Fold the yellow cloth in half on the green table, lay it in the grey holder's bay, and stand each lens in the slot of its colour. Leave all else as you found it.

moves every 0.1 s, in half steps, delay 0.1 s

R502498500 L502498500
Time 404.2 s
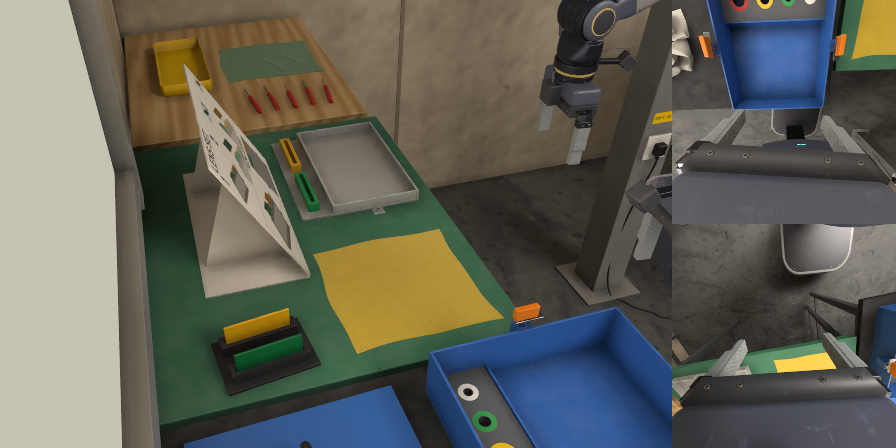C537 R595643496500600500517500401110e664561524 L599635395500600500483500599110e673561373

B500498501
B502492504
B504485508
L500500504 B506477512
B508469515
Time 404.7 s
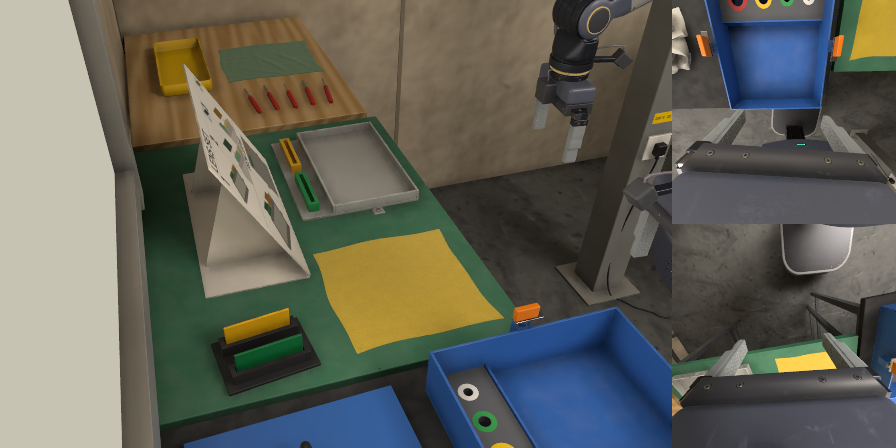C537 R591643499500600500519500402110e660561529 L598635398500600500481500598110e672561378

B510462518
B511456522
B513450525
B514445528
B516439530
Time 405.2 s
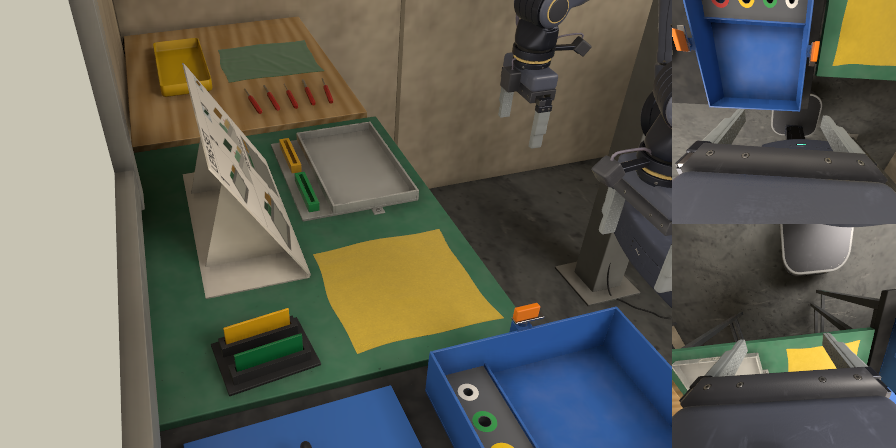C537 R577643513500600500527500404110e643561548 L592635412500600500473500596110e668561399

B517435532
B518434533
B519431535
B519430535
B519428536
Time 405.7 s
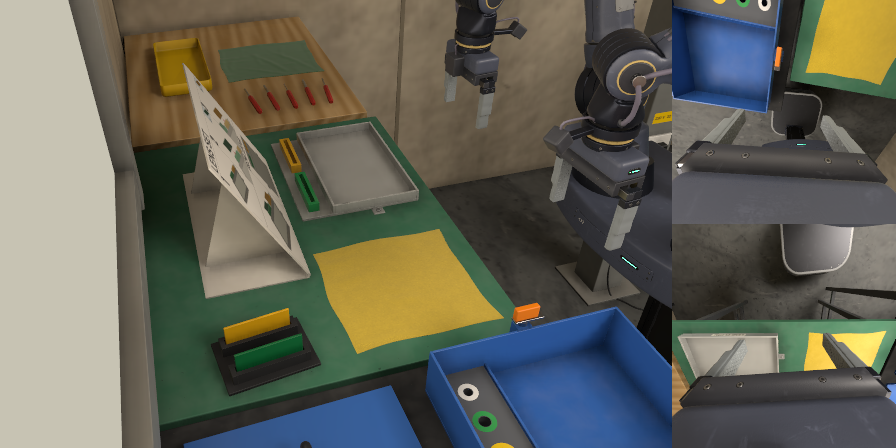C537 R554643531500600500539500408110e615561574 L581635433500600500461500592110e658561429

B519428536
B519431535
B518434533
B517436532
B516442529
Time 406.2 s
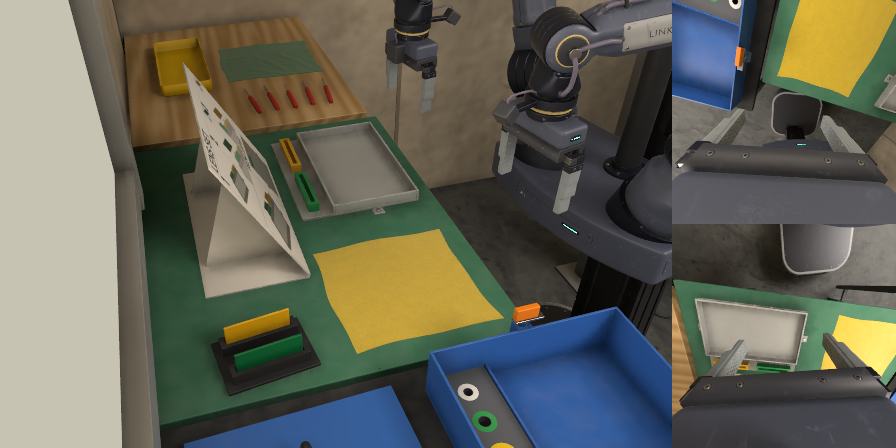C537 R527643546500600500550500413110e583561596 L567635453500600500450500587110e644561458

B515446528
B513452524
B511458521
B509463518
B507471515
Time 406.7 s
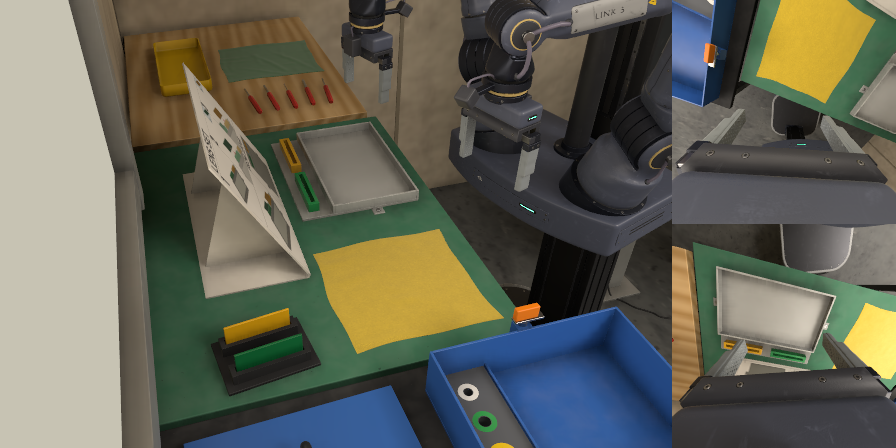C537 R509643554500600500557500418110e560561609 L556635464500600500443500582110e633561476

B505478511
B503486507
hold
hold
hold
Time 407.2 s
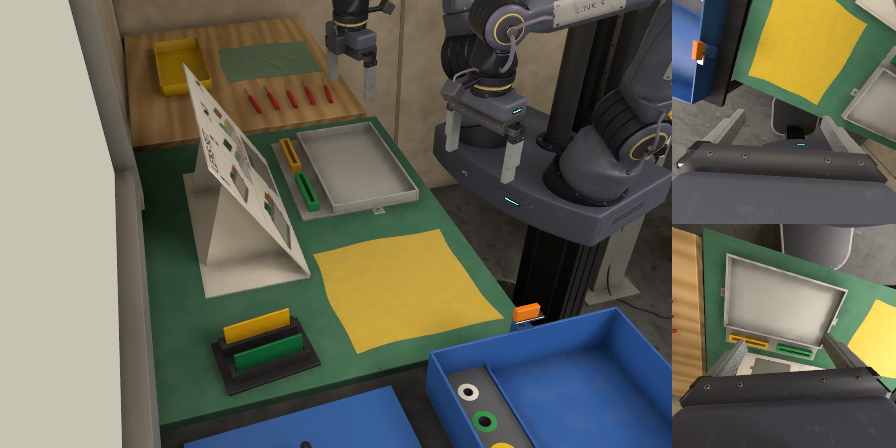C537 R504643556500600500559500419110e553561612 L554635467500600500441500581110e630561481

hold
hold
hold
hold
R505500493500496500497 L501502498500496500497
R506504483500490500487 L496508492500490500487
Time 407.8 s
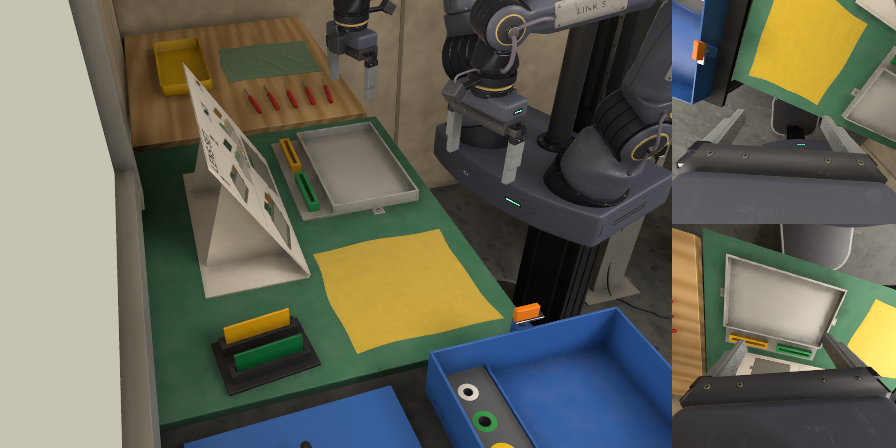C537 R504643556500600500559500419110e553561612 L554635467500600500441500581110e629561481

R508510465500482500500 L491516484500482500500
R512514449500474500475 L486522478500474500481
R516516438500468500500 L484528473500468500500
R520518433500464500488 L483532471499464502490
R518522432499462502500 L483534471499462502500
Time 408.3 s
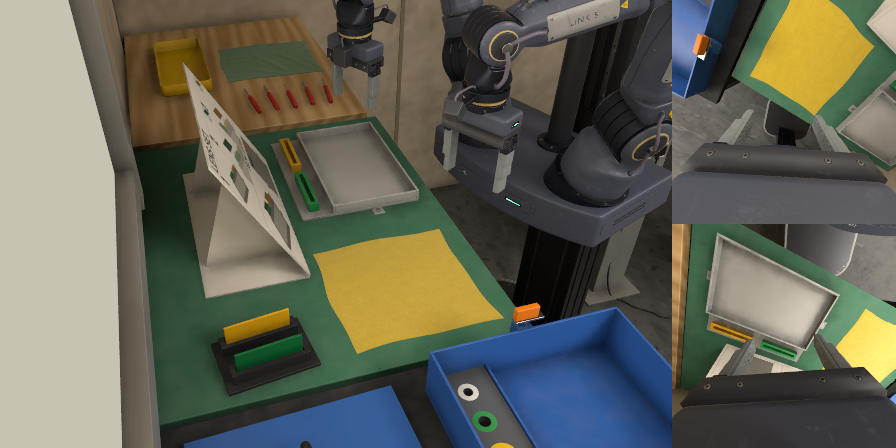C537 R507647543500600500575500434078e547561603 L550641462501600500425500566077e623563479

R518524430499462502491 L483536471500462500491
R516526429498462499500 L481536470500462500500
R518528430498464499493 L481538470500464500493
R518530430498464499500 L483540471499464502500
R518534430500462500495 L482542468497462501495
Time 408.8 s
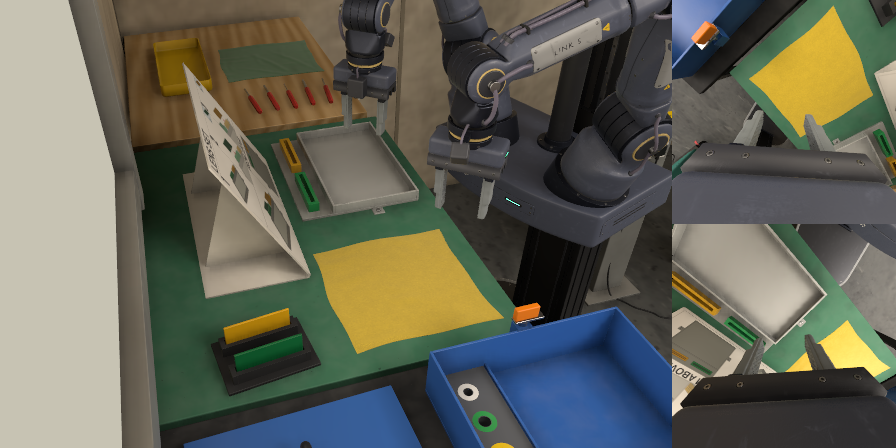C537 R511654525500600500593500464057e539564589 L545651454501600501407500537058e614566476

R516536431500462500500 L481544470498462499500
R516540429499462502496 L480546472500464500496
R518540432497464501500 L483546471499464502500
R518542432498464499500 L483548471499464502500
R517544434500464500500 L483550471500464500500
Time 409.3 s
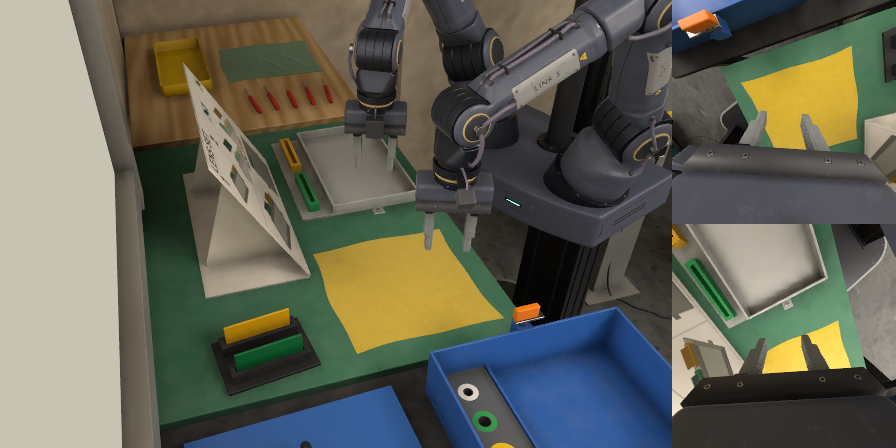C537 R515664506500600500600500498048e531570571 L540663445500600500400500503049e604571473

R517546434499466502497 L482550472500464500496
R514538443497470501500 L485542476499470502500
R512530455498476499500 L487534483499476502500
R509522469500482500500 L492522487498482499500
R504514482500490500500 L496514492498490499500
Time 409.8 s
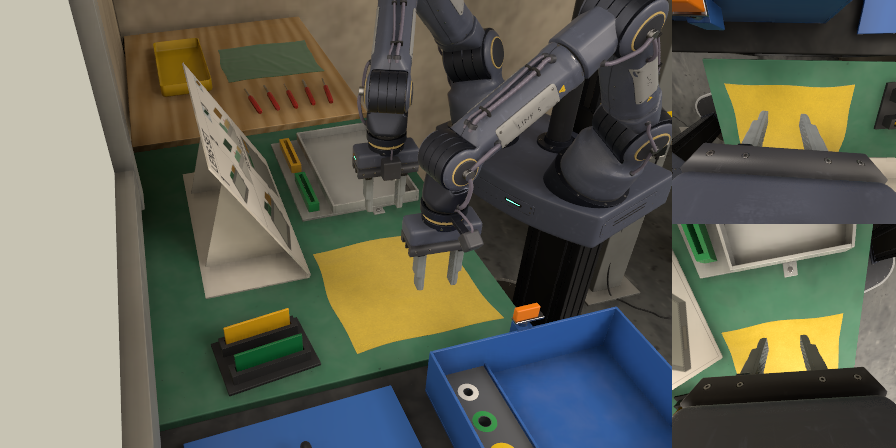C537 R519675490500600500597500525045e528578558 L535675438500600500403500475045e595577470

R503506492 L498506499
hold
hold
hold
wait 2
R502498505500498500500 L503498503
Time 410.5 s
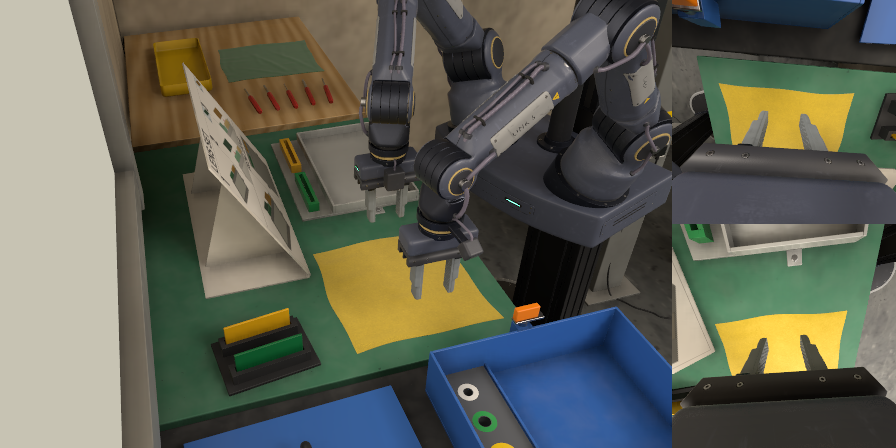C537 R519676489500600500596500528045e528579556 L535677438500600500404500472045e595577470

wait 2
L501498503
hold
R500500500
R500508500 L500508500
R498520499 L499520497
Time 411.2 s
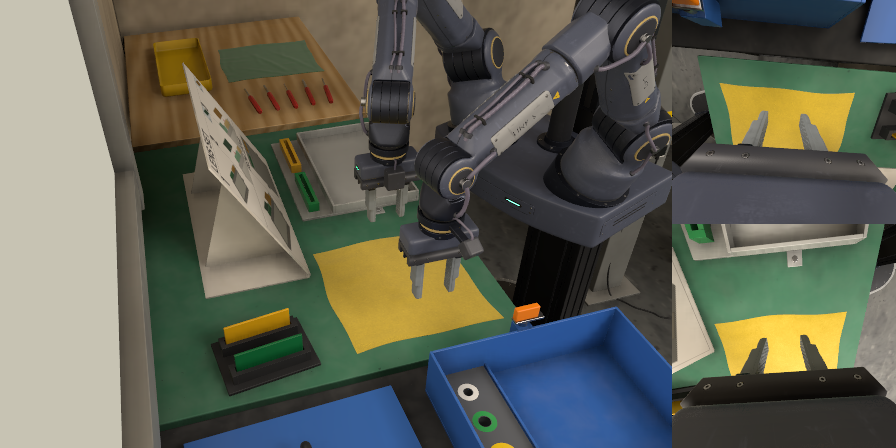C537 R519677489500600500596500528045e527579556 L535677438500600500404500472045e594577470

R497538497 L498538495
R496550492 L496550494
R498552493 L496552492
R498546495499502502500 L496546494
R499534497 L499534497
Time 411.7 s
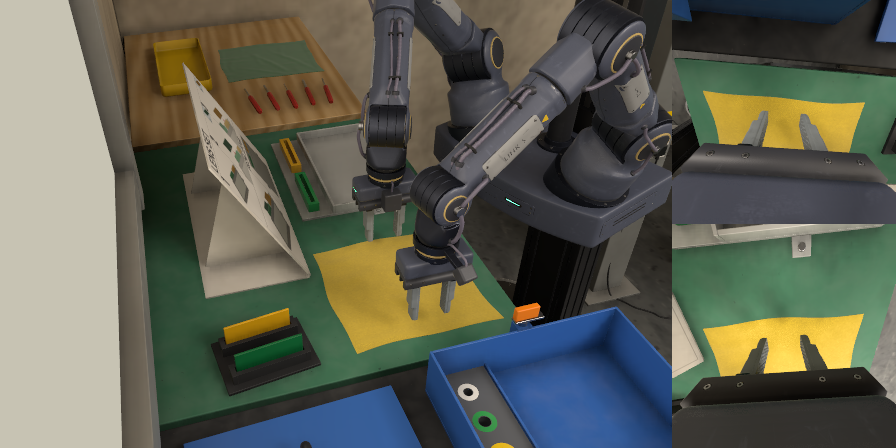C537 R518689487500600500596500528045e525585550 L534689436500600500404500472045e589583466

R502524501 L500524500
R501514503 L502514501
R501508503 L501508503
R501506503 L501504503
R501506503 L501504503
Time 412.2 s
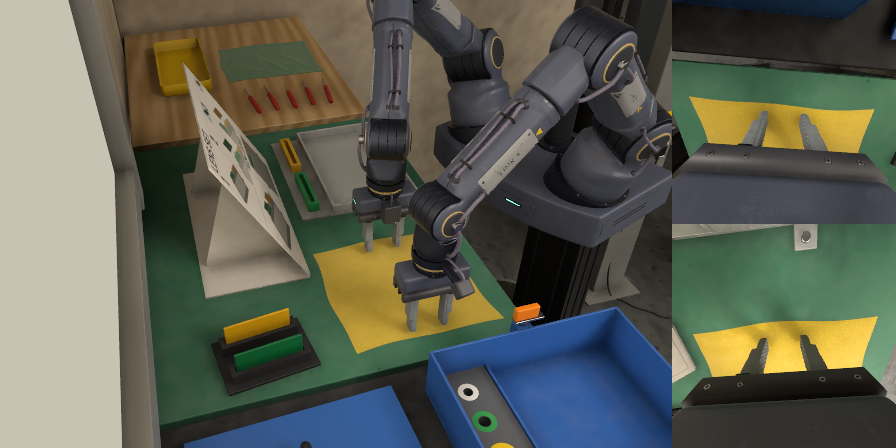C537 R518693487499600500596501528045e525587549 L534693436500600500404500472045e587585466

R502506501 L502506501
R500504500 L502506501
R502504501 L499504502
R502506501498500499497 L501506503
R502506501498500499490
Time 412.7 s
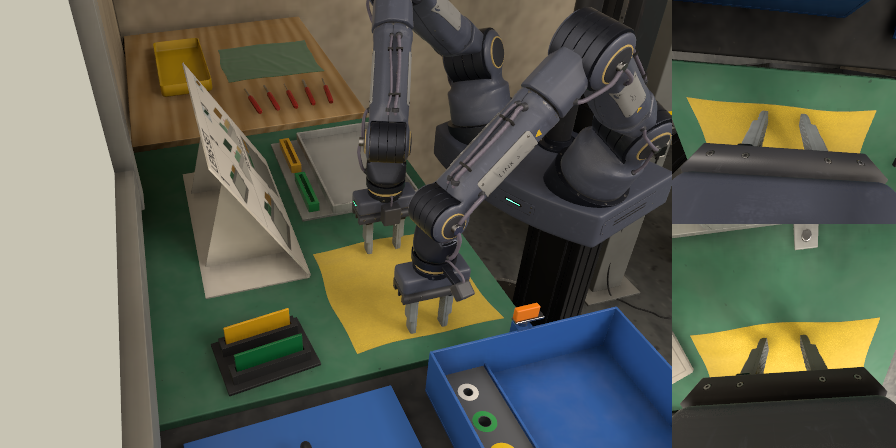C537 R518694487500600500596500528045e524587548 L534694436500600500404500472045e587586465

R502506501500500500490
R502506501500500500490
R501506503500500500504
R499506502500500500509
hold
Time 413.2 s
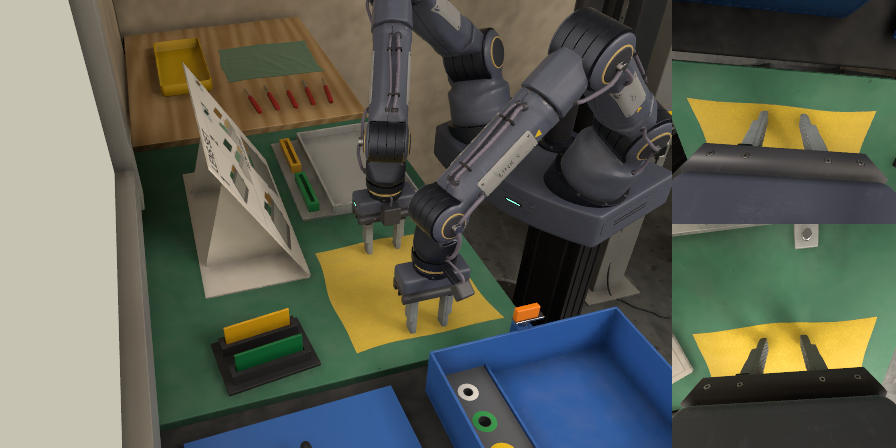C537 R518694487500600500596500528046e524587548 L534694436500600499404500472045e587586465

hold
R497504501500500500497 L498506499502500501497
R495504502500500500490 L496504499502500501490
R495504502500500500490 L494504498500500500490
R496504501500500500490 L494506500500500500490
R496504501500500500490 L496506501500500500490
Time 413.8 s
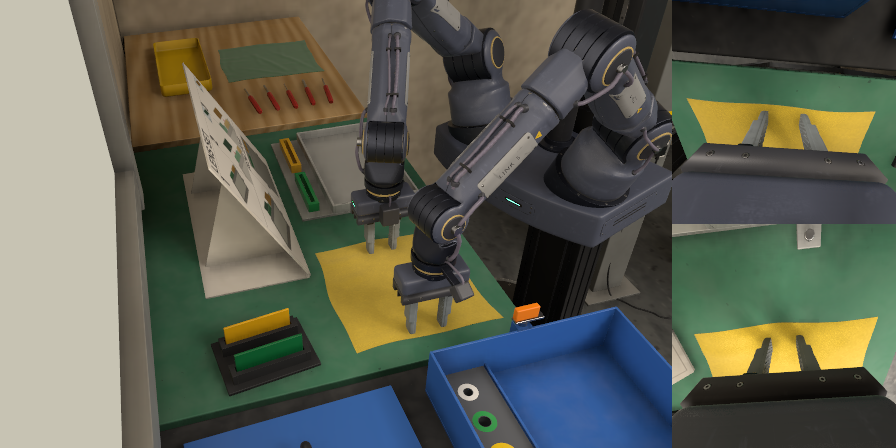C537 R517694487500600500596500528028e524588548 L533694435500600500404500472036e586587465

R497504501500500500490 L497504501500500500490
R497504501500500500490 L497504501500500500490
R497504501500500500491 L497504501500500500490
R496504501500500500492 L497504501500500500490
L497504501500500500492
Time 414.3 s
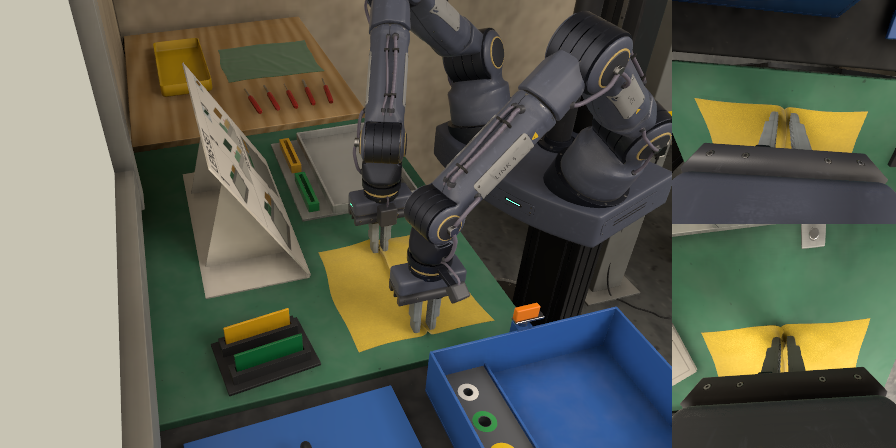C537 R516694486500600500596500528004e523588548 L532694435500600500404500472012e586587465

R497504501500500500495 L499504502500500500494
hold
L501504503500500500495
hold
R497502503
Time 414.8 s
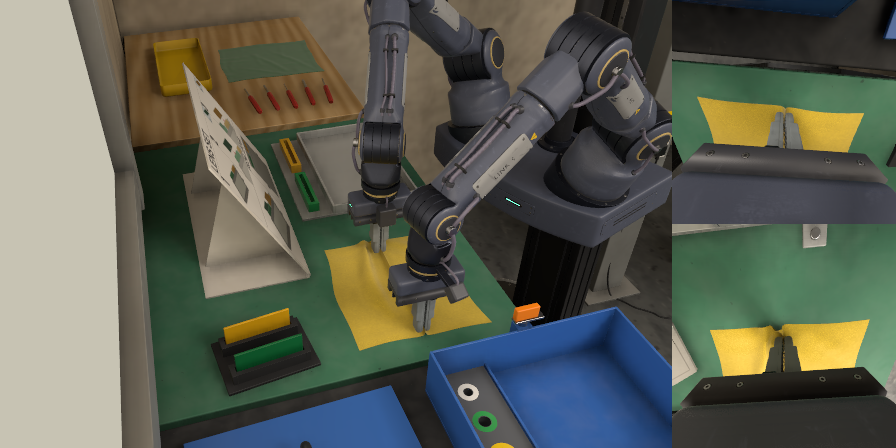C537 R516694486500600500596499528001e523588548 L531694435500600500404500472002e586587465

R497496503 L501498503
R497484503 L501486503
R499464502 L499466502
R499446502 L499446502
R496434501 L496432499
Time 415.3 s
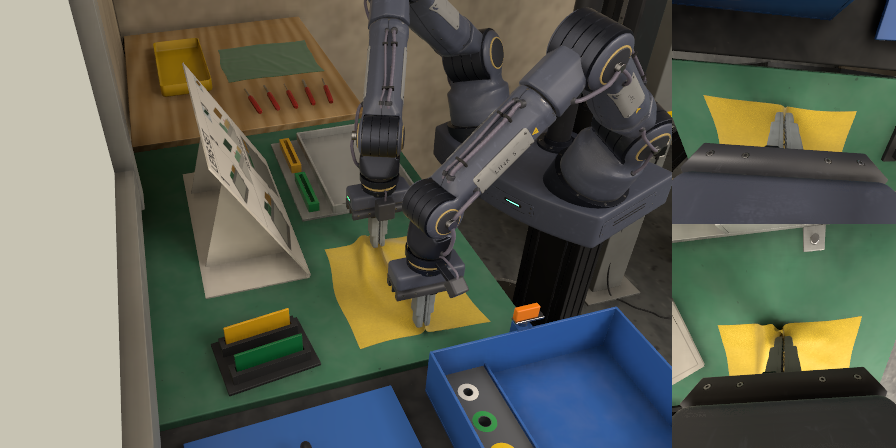C537 R515688486500600500596500528001e524585551 L531688435500600500404500472002e588584466

R492426499 L491424497
R488418498 L484418497
R486418497 L484418497
R488424498 L486424497
R497442501 L496442499
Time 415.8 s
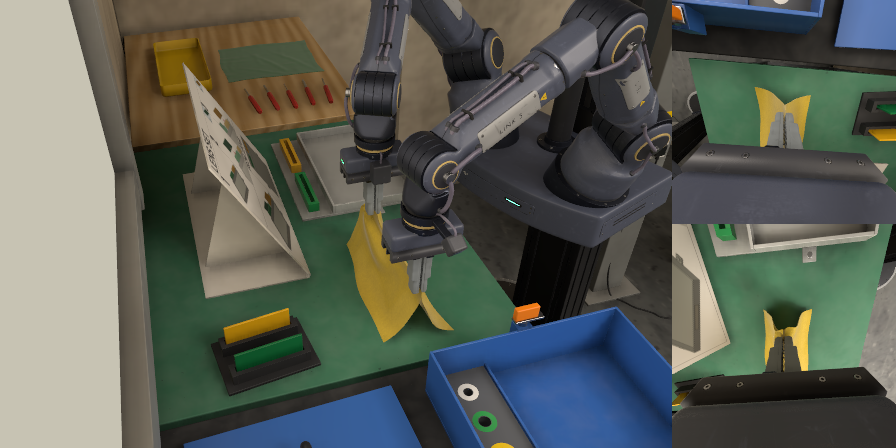C537 R512668485500600500596500528001e527579557 L527668434500600500404500472002e591580470

R516476508 L515476505
R536514513 L536514511
R546540514 L546538514
R548550515 L548548513
R545554516 L546554514
